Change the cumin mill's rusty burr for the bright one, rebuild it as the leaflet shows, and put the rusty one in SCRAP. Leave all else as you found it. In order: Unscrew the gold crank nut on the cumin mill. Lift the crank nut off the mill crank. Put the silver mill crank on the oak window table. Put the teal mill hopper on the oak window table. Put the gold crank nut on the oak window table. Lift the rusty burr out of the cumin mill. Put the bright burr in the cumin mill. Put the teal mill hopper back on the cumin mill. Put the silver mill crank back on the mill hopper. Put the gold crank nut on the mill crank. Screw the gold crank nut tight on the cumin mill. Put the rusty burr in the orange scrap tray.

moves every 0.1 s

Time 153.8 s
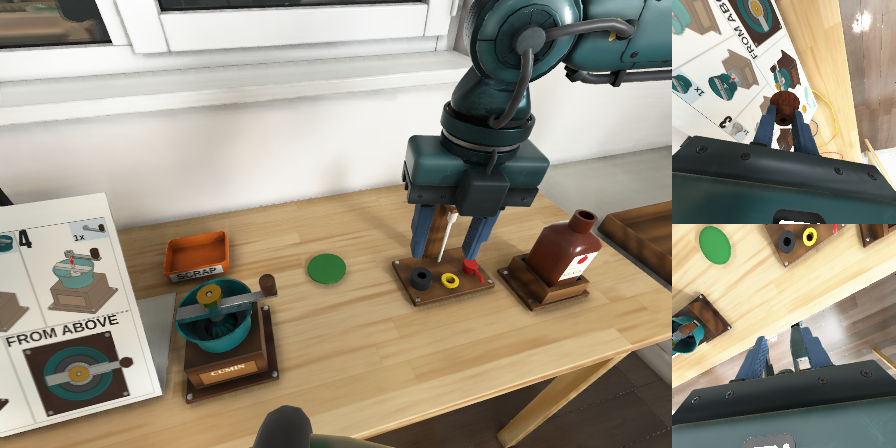C541 R529566313500600500600500497048e602506293 L382566288478597510458500409023e364540219 E492541

B501491500
B502487500
B502484500
B503481500
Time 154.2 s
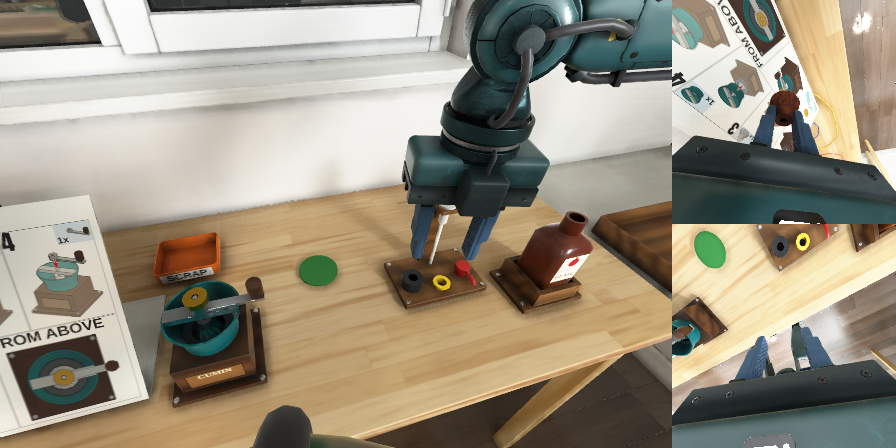C541 R529566313500600500600500497048e602506293 L382566288478597510458500409023e364540219 E492541

B503478500
B504475500
B504472500
B504470499
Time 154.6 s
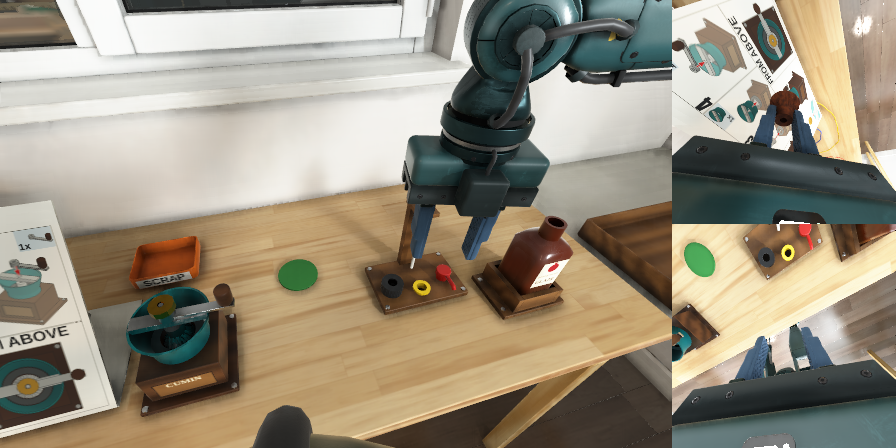C541 R529566313500600500600500497048e602506293 L382566288478597510458500409023e364540219 E492541

B504468499
B505466500
B505465500
B506464500
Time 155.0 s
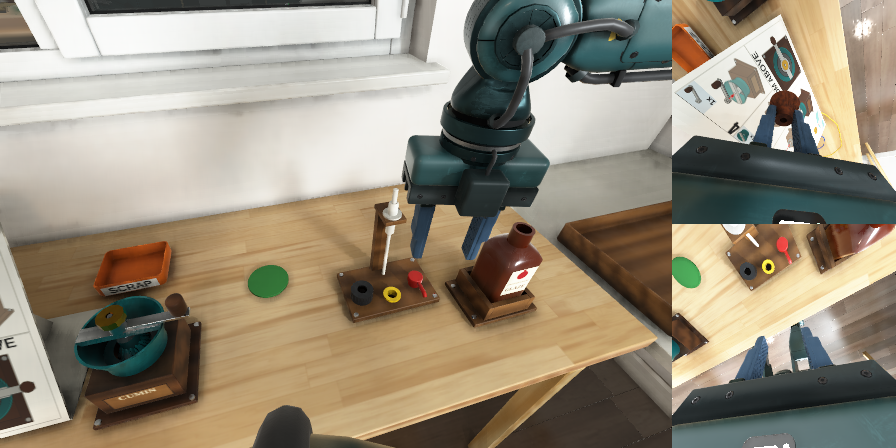C541 R529566313500600500600500497048e602506293 L382566288478597510458500409023e364540219 E492541

B506463500
B505462500
B505462499
B505462499
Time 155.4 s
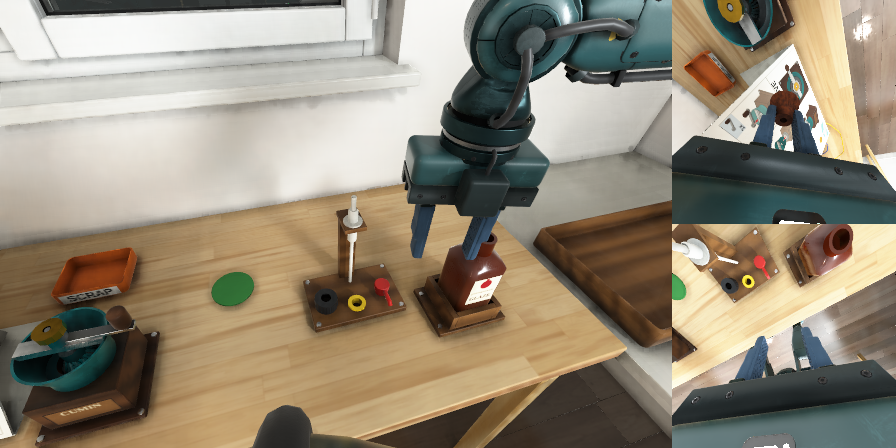C541 R529566314500600500600500497048e602506293 L382566288478597510458500409023e364540219 E492541

B505463500
B505464500
B505465500
B505467500
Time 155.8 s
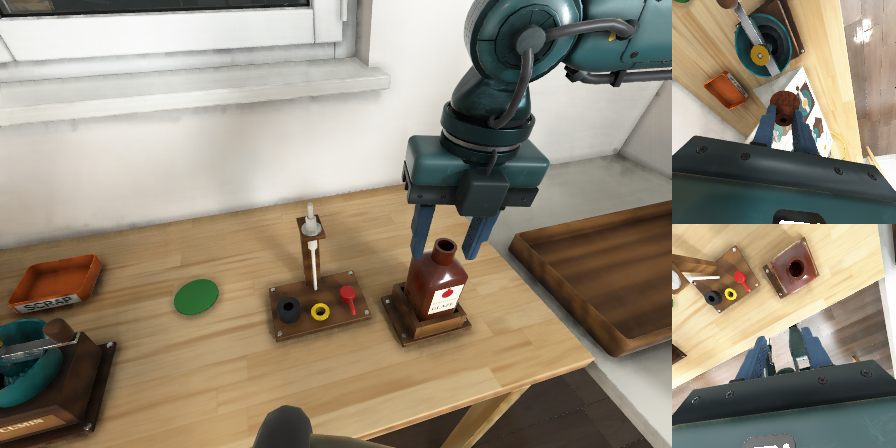C541 R529566313500600500600500497048e604506293 L382566288478597510458500409023e366540219 E492541

B505469500
B504471500
B504474500
B504476499
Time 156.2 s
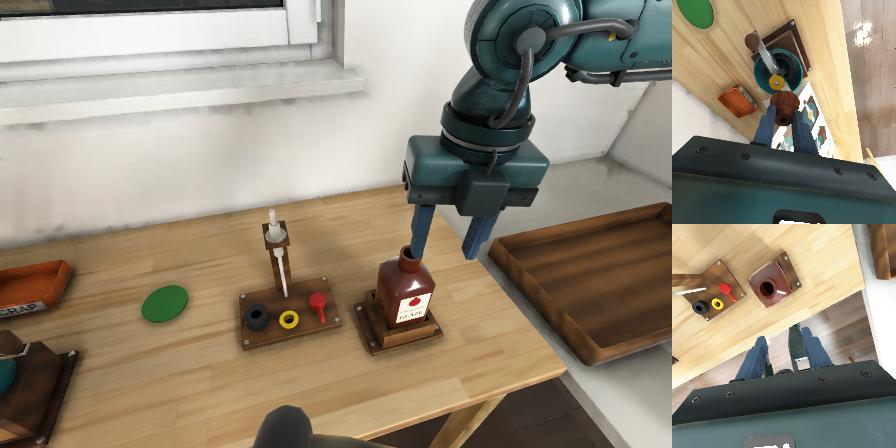C541 R529566313500600500600500497048e602506293 L382566288478597510458500409023e364540219 E492541

B503479499
B502483500
B502486500
B502489500
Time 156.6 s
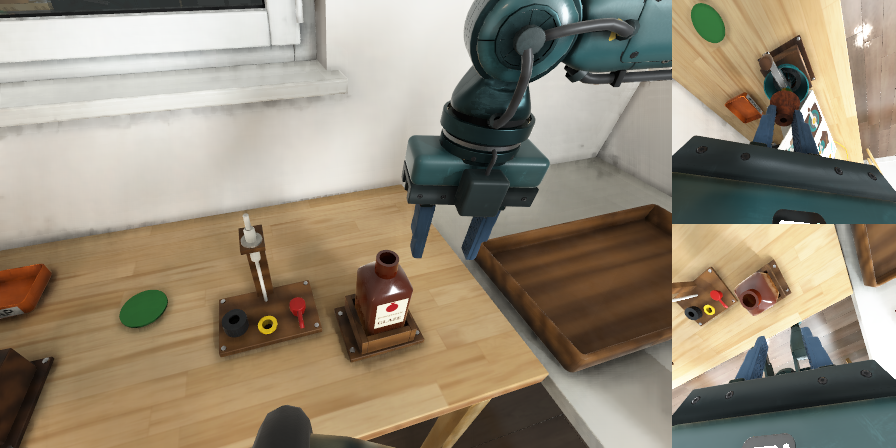C541 R529566314500600500600500497048e602506293 L382566288478597510458500409023e364540219 E492541

B501493500
B500497500
hold
hold
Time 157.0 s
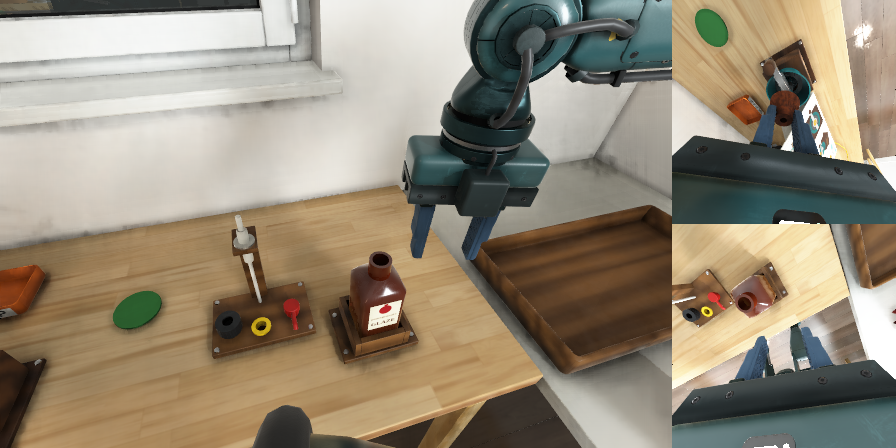C541 R529566314500600500600500497048e602506293 L382566288478597510458500409023e364540219 E492541

hold
hold
hold
E503500
E519499
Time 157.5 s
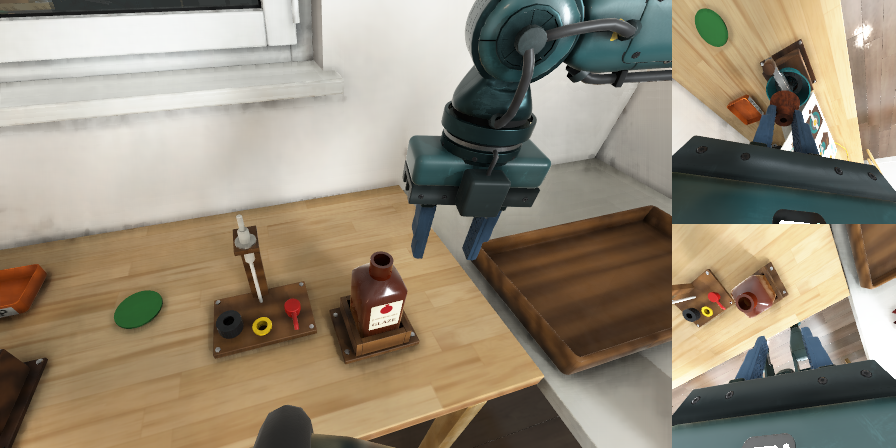C541 R529566313500600500600500496048e602506292 L382566289478597510457500410023e364540219 E492541

E547497
E581495
E610493
E629493
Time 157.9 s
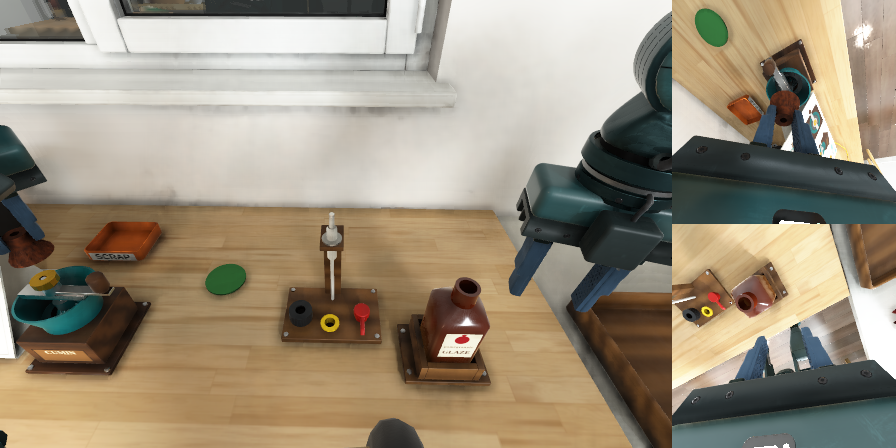C540 R553567301500600500595500467048e616506260 L404566320482597516433500426023e367540258 E509540

E633492
E624493
E601494
E567496
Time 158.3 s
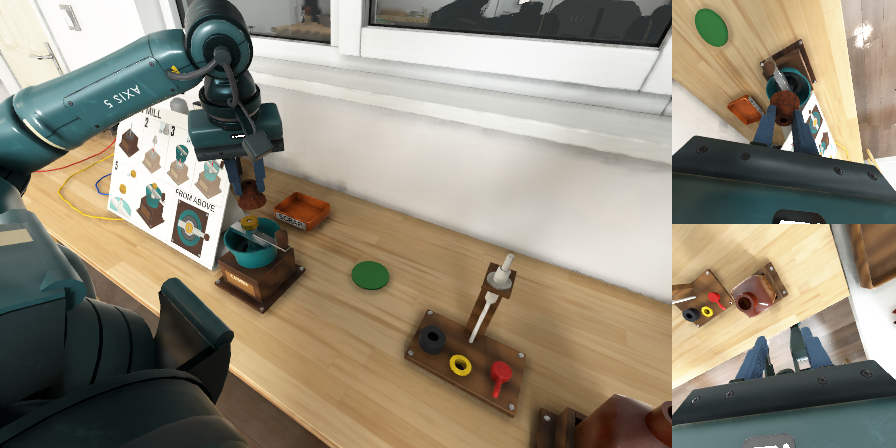C538 R584567258500600500560500420048e613507189 L471567357494597523403500476023e406541326 E543538

hold
hold
hold
hold
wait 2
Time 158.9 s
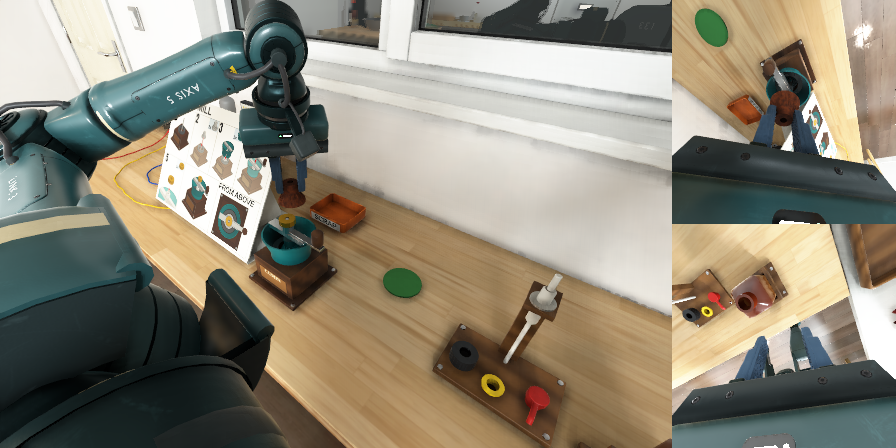C538 R586567252500600500554500416048e610507180 L481567359496597524401500484023e414541334 E548538

L500499500
L500495500
L501490503
L504488511
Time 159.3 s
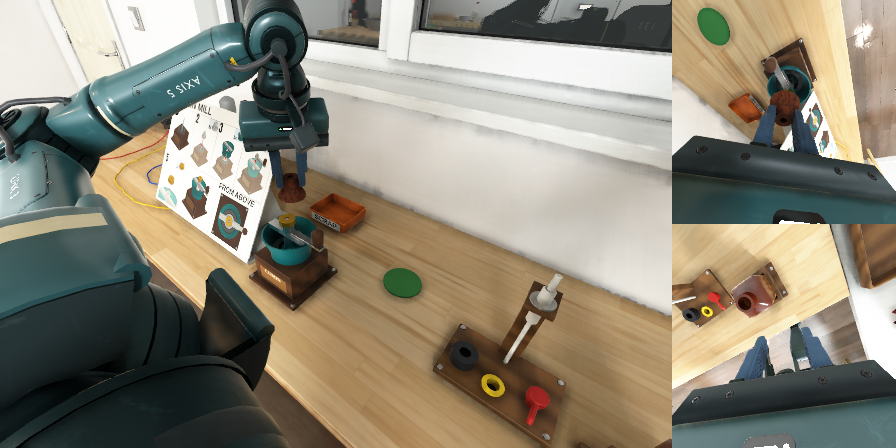C538 R586567252500600500554500416048e610507180 L482564360496597524401500484023e415540334 E548538

L508489521
L513491532
L516493541
L517499546
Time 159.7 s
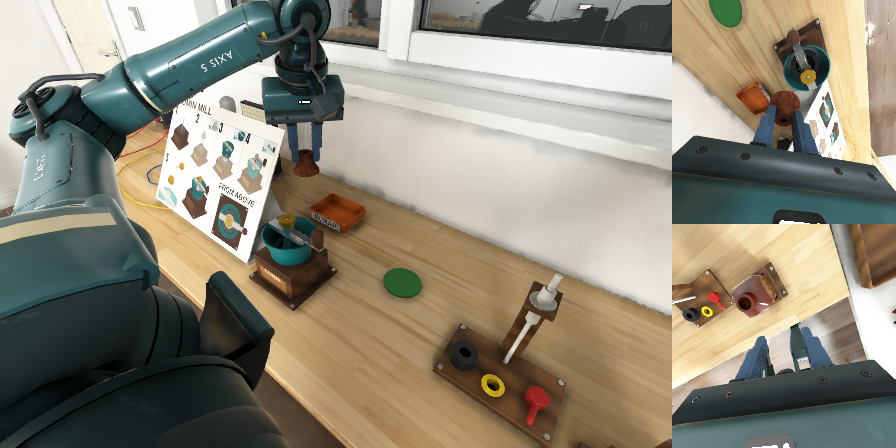C538 R586567252500600500554500416048e610507180 L487561372496597523401500483023e422536339 E548538

L517507547
L516517544
L514525541
L512532537e516499507
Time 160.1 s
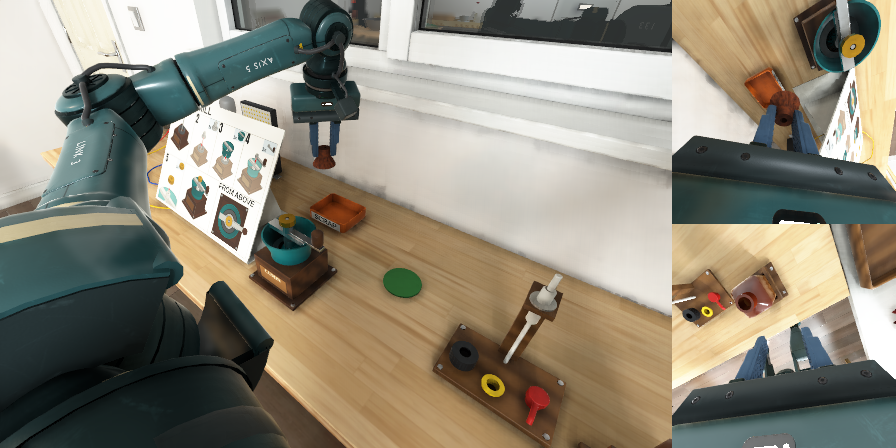C538 R586567252500600500554500416048e610507180 L495570394496597523401500483023e432534344 E548538

L512538532
L512539529
L511541529
L512541529501500500500
